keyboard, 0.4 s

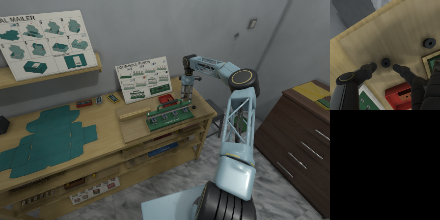R 171 769 955, -1 100 0, -12 0 -99, 42, tips 0 -34 176, 30 125 157, 0 32 178, -30 123 159. Camera 1635, 0 71 70, 100 0 0

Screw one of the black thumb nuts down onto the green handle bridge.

> f6 s2 x5 thumb 0 4 0 middle 0 -4 0
